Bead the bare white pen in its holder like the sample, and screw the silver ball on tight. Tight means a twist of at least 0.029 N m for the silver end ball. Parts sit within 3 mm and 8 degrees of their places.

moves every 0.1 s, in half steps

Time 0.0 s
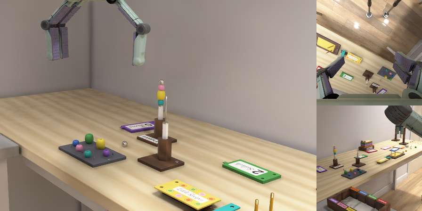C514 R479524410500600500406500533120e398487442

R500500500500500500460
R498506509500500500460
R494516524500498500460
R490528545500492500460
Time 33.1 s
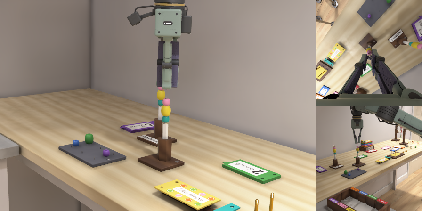C514 R507542478500600500507500600012e422488447

hold
hold
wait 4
R498508499
R498516499
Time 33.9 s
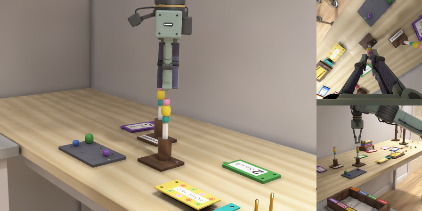C514 R507543478500600500507500600012e422489447

R497518500
R499512502
R500510500
R500508500
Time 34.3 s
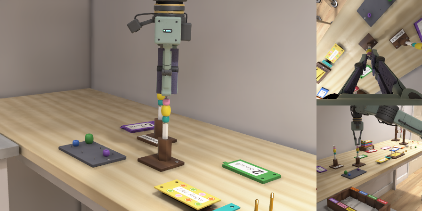C514 R507546478500600500507500600012e422490448

R500508500
R500506500
hold
hold
R500502500500546500500
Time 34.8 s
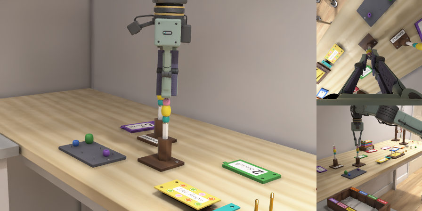C514 R507546478500600500507500600012e422490448

R500502500500590500500
R500502500500610500500
R499502502500610500500
R499502502500610500500
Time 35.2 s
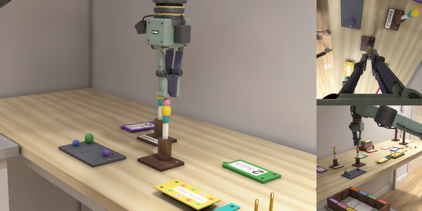C514 R507546478500600500571500570012e422495450

R500502500500612500500
R500502500500614500500
R500502500500612500500e498530509
R500502500500612500500
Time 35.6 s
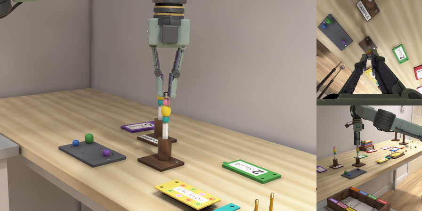C514 R507547478500600500600500497012e422500452

R502502501500612500500
R502502501500612500500
R500502500500612500500
R500502500500610500500
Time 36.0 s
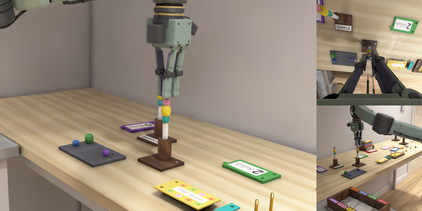C514 R507547478500600500566500425012e422504453

R500502500500612500500
R502502501500612500500e498498499
R502502501500610500500
R500502500500608500500
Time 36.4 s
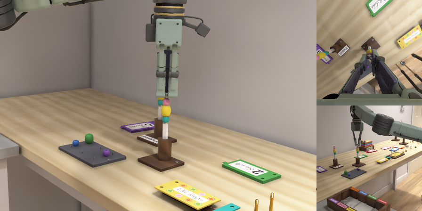C514 R507547478500600500500500400012e422505453

R500502500500610500500
R500502500500610500500e503494500
R501502498500610500500e498484496
R500502500500610500500
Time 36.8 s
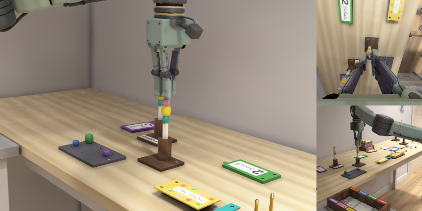C514 R507547478500600500421500438012e422504453

R500502500500612500500
R500502500500610500500
R500502500502612501500e501492498
R500502500502610501500
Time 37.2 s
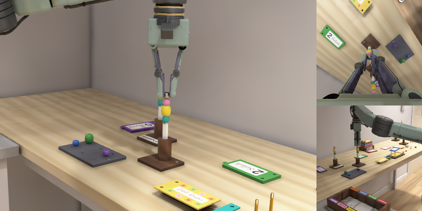C514 R507547478500600500401500516012e422505453

R500502500500610500500
R500502500500610500500
R500502500500602500510
R500502500500566500508
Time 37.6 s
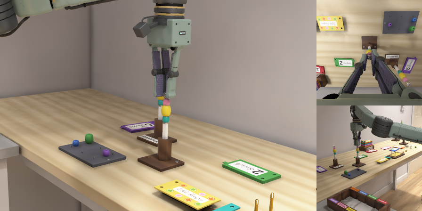C514 R507547478500600500442500582013e423507454

R500502500
hold
hold
hold
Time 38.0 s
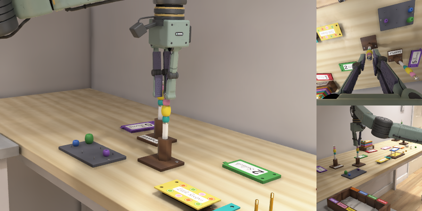C514 R507547478500600500451500587020e423508454

hold
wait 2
R500500500500456500500
R500500500500410500500
R500500500500390500500
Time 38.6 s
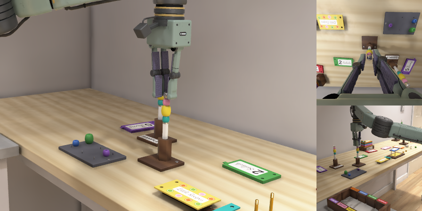C514 R507547478500600500426500567020e423507454

R500500500500390500500
R502500501500390500500e498476493
R502500501500390500500
R500498500500388500500
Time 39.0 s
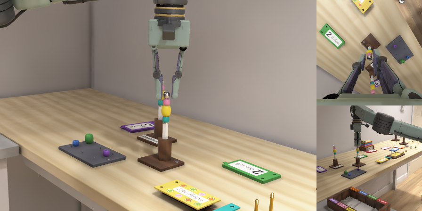C514 R507547478500600500400500493020e422502452

R499498502500388500500
R499500502498390499500
R500500500498388499500
R500500500500388500500
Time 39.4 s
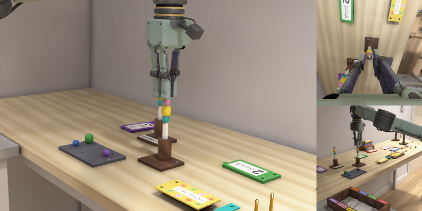C514 R507547478500600500438500422020e422498451

R500500500500390500500
R500500500500390500500
R497500500500388500500e498496499
R498498499500390500500
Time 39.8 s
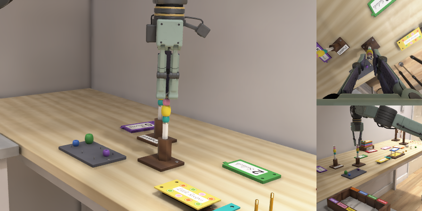C514 R507547478500600500515500401020e422495450

R500500500500390500500
R500498500500388500500e499504502
R498500499500390500500
R500502500500388500500e496502499
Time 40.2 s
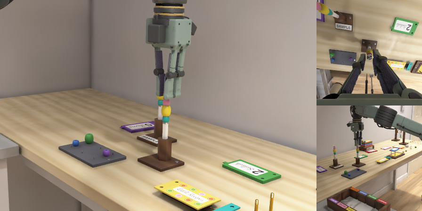C514 R507547478500600500582500442020e421494450

R500500500500388500500e499506502
R500500500500390500500
R500500500500388500500e500494497
R501498498500388500500e499504502
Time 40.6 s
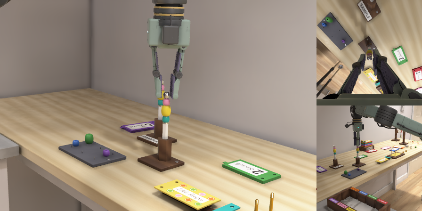C514 R507547478500600500599500511020e422494449

R501500498500390500500
R500502500500390500500e500502500
R500500500500390500500e499508502
R500500500498390499500
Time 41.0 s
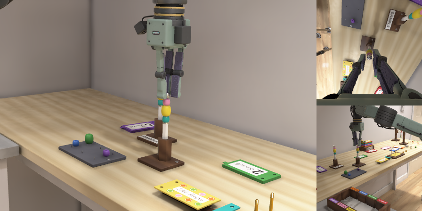C514 R507547478500600500553500585020e422495450

R500498500498396499500
R500498500500436500500
hold
hold
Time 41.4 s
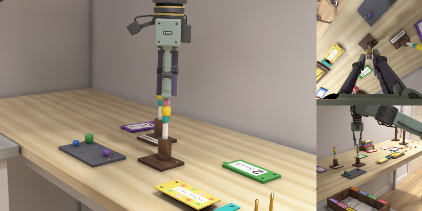C514 R507547478500600500505500600020e422492449

R500500500500500500500
R500500500500500500488
hold
hold
hold
